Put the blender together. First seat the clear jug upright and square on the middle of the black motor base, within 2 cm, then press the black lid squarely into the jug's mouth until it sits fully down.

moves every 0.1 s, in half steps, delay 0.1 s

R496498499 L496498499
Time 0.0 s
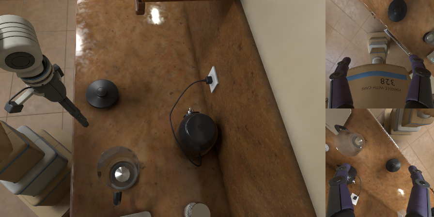C566 R449638309500600500421500561126t500426646i500574647e439569253 L396628357500600500579500439126t500575646i500426647e333571353

Rt500498499i500503499
Rt500490494i500510495
Rt500481488i500520489
Rt500476483i500524485
Rt500482485i500519486
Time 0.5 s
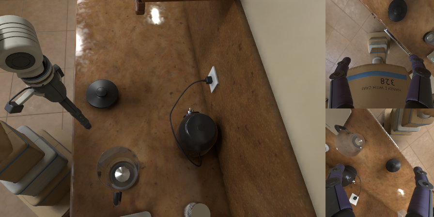C566 R449638309500600500421500561126t500416640i500583642e439569253 L396628357499600500579501439126t500575646i500426647e334571352

Rt500491491
Rt500498497
hold
Rt500501501i500499501
R504498493506496502500t500505504i500495503
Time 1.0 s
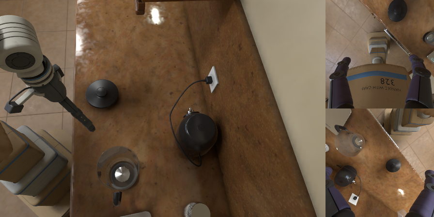C566 R449638309500600500421500561126t500399626i500601630e439569253 L396628357499600500579501439126t500575646i500426647e334571352

R517500482515490504500
R534506465529480508500t500502501i500497502
R552512450541472511500t500508505i500488508e529574390
R561518441545468510500t500502502i500495504e511580387
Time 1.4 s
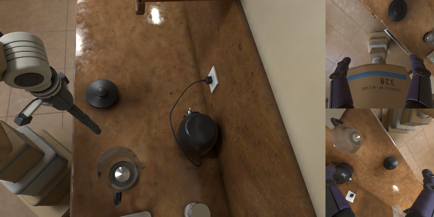C566 R453638306496599512416490554126t500403630i500596632e443576242 L396628357499600500579500439126t500575646i500426647e334571352

R561524441546464508500t500506504i500488507e498576404
R561534441545462501500t500497499i500505496e490570425
R562544436544460497500e492564442
R559558431542460490500e497556458
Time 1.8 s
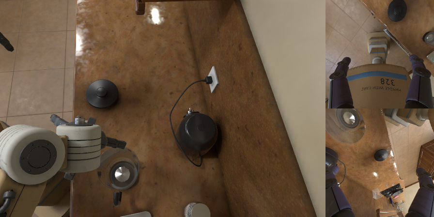C566 R467644293481588543407469522126t500408633i500587638e444593220 L396628357499600500579501439126t500575646i500426647e333571353

R558572428541462486500
R549582432540464481500
R540590432539466479500
R533592438534472480500 L494498500
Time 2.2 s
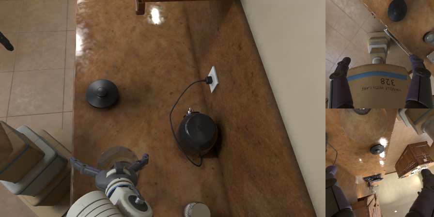C566 R479659279471572563404476484126t500404632i500595633e444604213 L396628357499600500579500439126t500575646i500426647e333571353

R527590445530474479500
R518576455523480481500
R510552468516488488500
R503526480508494492500
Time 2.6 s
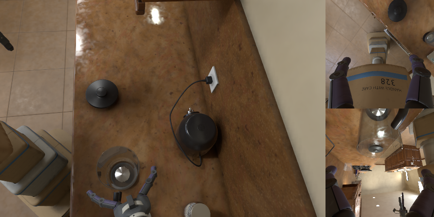C566 R486678268467560573408495462126t500404632i500595633e450611215 L396628357499600500579501439126t500575646i500426647e333570353

R498508491503498497500
hold
hold
hold
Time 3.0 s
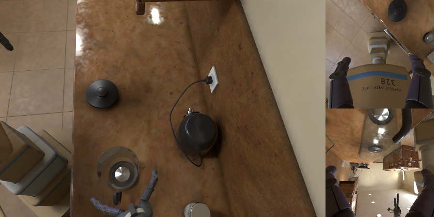C566 R487682266466558574409500458126t500404632i500595633e452613216 L396628357499600500579501439126t500575646i500426647e333570353

hold
R494496498
R492494500
hold
hold
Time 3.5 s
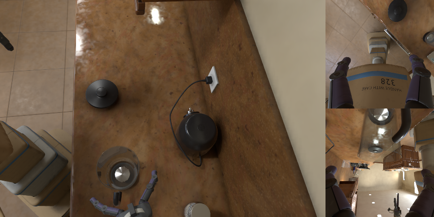C566 R486682266466558574409500459126t500404632i500595633e452613215 L396628357499600500579501439126t500575646i500426647e333570353

R496496501
hold
R496498501t500506505i500495504
R492510508
R489524518t500506505
R485536525t500506505i500498501
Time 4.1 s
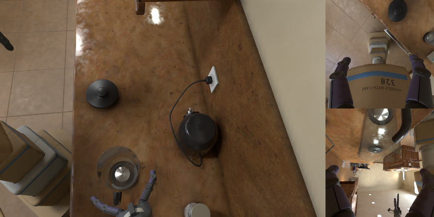C566 R486682266466558574409500459126t500407634i500593635e452614215 L396628357499600500579501439126t500575646i500426647e333570353

R485544527t500507504i500492505
R484546529t500507504i500492505
R485542527499500498500t500506503
R486534521t500503502i500494503
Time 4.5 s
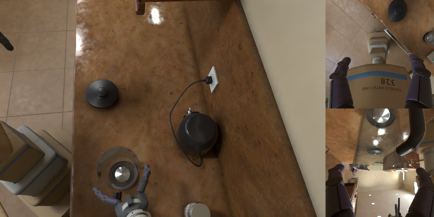C566 R484693272466558574409500458126t500417641i500585640e453621214 L396628357499600500579501439126t500575646i500426647e333570353

R488526515t500502502i500495503
R492512508t500502502i500496503
Rt500503502i500497502
Rt500504502i500495503
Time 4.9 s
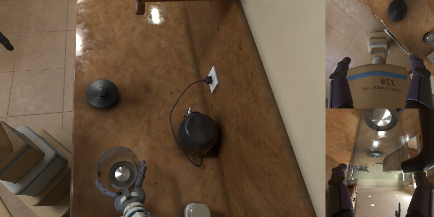C566 R482699276466559574409500458126t500420644i500579644e453624214 L396628357499600500579501439126t500575646i500426647e333570353

Rt500504502i500494503
Rt500504501i500495502
Ri500495501
Rt500507502i500486504
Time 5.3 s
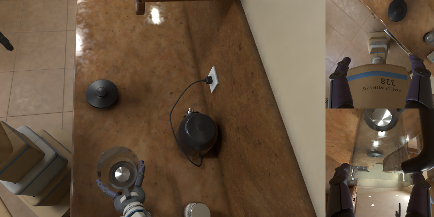C566 R482699276466559574409500458126t500424646i500575646e453624214 L396628357499600500579501439126t500575646i500426647e333570353

Rt500517505i500470507
Rt500526506i500457506
hold
Rt500529506i500456504
R498496501
R498494501
R499480502
R503460505
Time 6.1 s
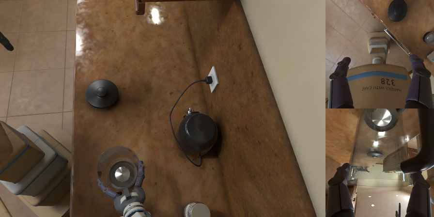C566 R482699276466559574409500459126t500427647i500572647e453624214 L396628357499600500579501439126t500575646i500426647e333570353

R512438509500508500500
R521420514500516500500
R532412521502522499500
R540414527502530501500
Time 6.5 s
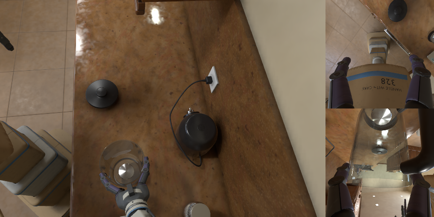C566 R486688278471559575407500464126t500427646i500571647e450620212 L396628357499600500579501439126t500575646i500426647e333570353

R546416530502534501500
R546418529502534501500
R546416530502534499500e498510499
R546416530501536498500
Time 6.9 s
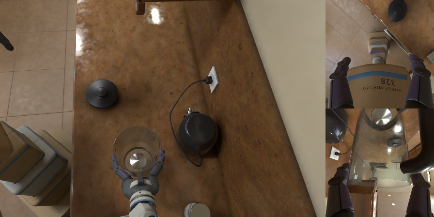C566 R498669285492559580400500490126t500427646i500571647e447620209 L396628357499600500579501439126t500575646i500426647e333570353

R548422531501536498500
R549430533502536501500
R551442536502534501500
R554452537501536498500
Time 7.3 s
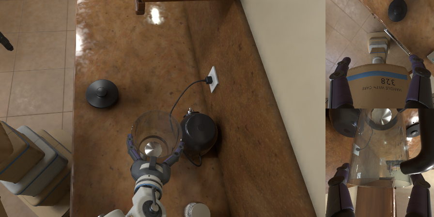C566 R508656292511559580401500514126t500427646i500571647e449621210 L396628357499600500579501439126t500575646i500426647e333570353

R554468537501536498500
R556478539501536498500
R560488540501536498500
R561494543501536498500
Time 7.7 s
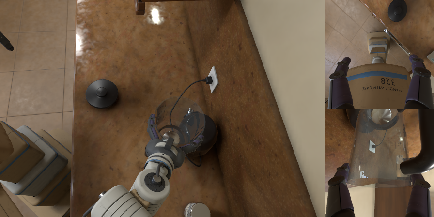C566 R524649301534559573410500543126t500427646i500571647e456623217 L396628357499600500579501439126t500575646i500426647e333570353

R561498543501536498500
R561502543501538498500
R561502543501536498500
R559504542501534498500e542528577
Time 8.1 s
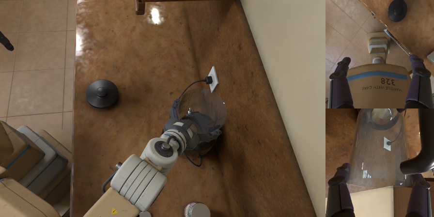C566 R539650310553559561424499565126t500427646i500571647e467629229 L396628357499600500579501439126t500575646i500426647e333570353

R554512539501528498500e532516568
R545520532499520498500
R530522520499512498500
R515518512
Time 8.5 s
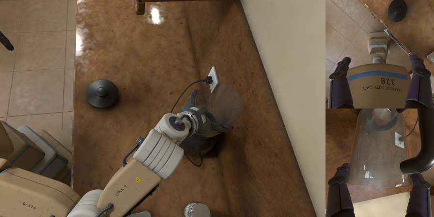C566 R550654317562559552436499577126t500427646i500571647e474634244 L396628357499600500579501439126t500575646i500426647e333570353

R505510505
hold
hold
hold
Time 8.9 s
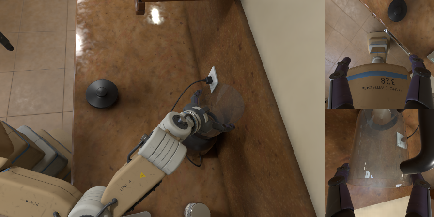C566 R553657319564559550438500578126t500427646i500571647e474635246 L396628357499600500579501439126t500575646i500426647e333570353

hold
hold
hold
R493492496
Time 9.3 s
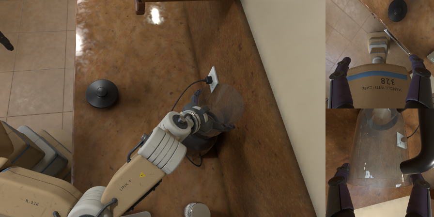C566 R553657319564559550438500578126t500427646i500571647e474635246 L396628357499600500579501439126t500575646i500426647e333570353

hold
hold
hold
R492498500
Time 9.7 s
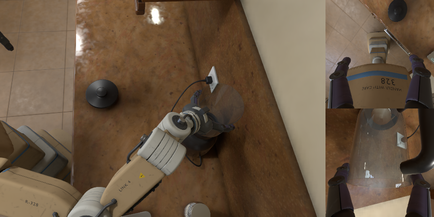C566 R553657318564559550438500579126t500427646i500571647e474635246 L396628357499600500579501439126t500575646i500426647e333570353

R490504499
R488506497
R489504495
R488506497
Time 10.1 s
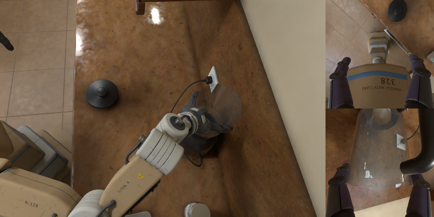C566 R552660318564559550438500578126t500427646i500571647e474636245 L396628357499600500579501439126t500575646i500426647e333570353

R488504497
R490500497
hold
hold
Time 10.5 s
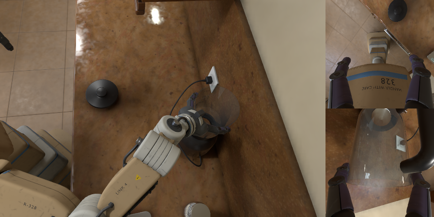C566 R551661318564558550438500579126t500427646i500571647e473636243 L396628357499600500579501439126t500575646i500426647e333570353

R496498501t500522505i500468505
Rt500507502i500489503
Rt500499500i500501500
Rt500497499i500503499
R496498499t500496498i500505498
Rt500490494i500511494
Rt500491494i500509495
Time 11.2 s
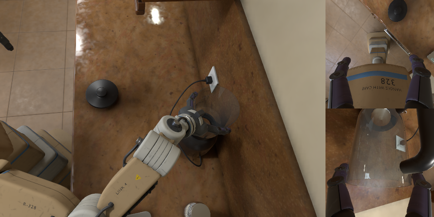C566 R551661318564558550438500578126t500423645i500574646e473636243 L396628357499600500579501439126t500575646i500426647e333570353

Rt500496497
R496496499i500502499
Rt500501501
Rt500501501
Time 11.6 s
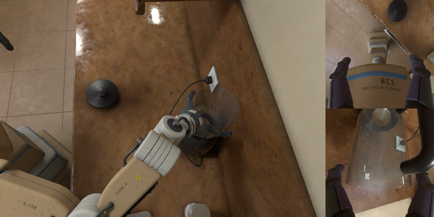C566 R551662318564558550438500578126t500416640i500583641e473636243 L396628357499600500579501439126t500575646i500426647e333570353

hold
hold
hold
R477488486t500512505i500488505
R459478469
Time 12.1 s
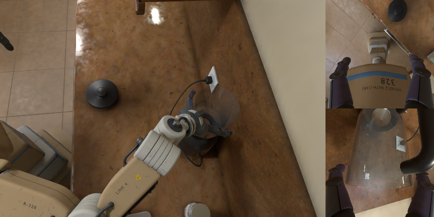C566 R551661318564558550438500578126t500417641i500583641e473636243 L396628357499600500579501439126t500575646i500426647e333570353

R438468451t500510504i500489504
R422464443i500490502
R409470445500496500500t500503501i500486501
R399482457499492502500t500504500i500487500
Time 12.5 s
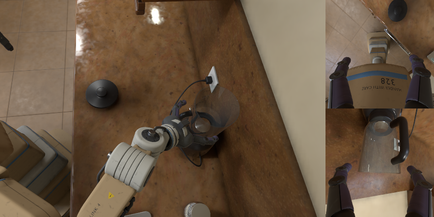C566 R540656309564558550438500579124t500429646i500570646e467630230 L396628357499600500579501439126t500575646i500426647e333570353

R397516492497486503500t500510500i500488500
R398548525497480505500t500510500i500488500e474488473
R407566546497478505500t500509499i500488500
R411570555497476505500t500507499i500488500
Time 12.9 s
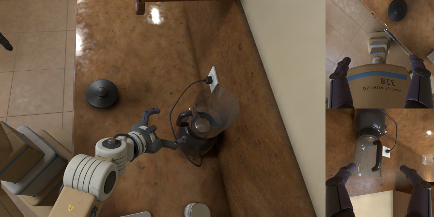C566 R516662308558560555430501572095t500440647i500552647e457622218 L396628357499600500579501439126t500575646i500426647e333570353

R411572557497474505500t500507500i500495500
R409570557497474503500t500508500i500495500
R411568557497474503500t500509500
R414568560497474503500t500509500
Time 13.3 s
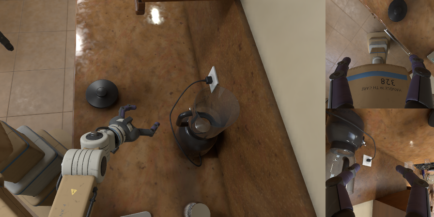C566 R497678320546563563419501558076t500450646i500543646e460625221 L396628357499600500579501439126t500575646i500426647e333570353

R414570562497472503500t500501500i500494500
R416568561495472503500t500507500i500482498
R416568563495470503500t500502500i500501500
R416566567495468503500t500501500i500504500
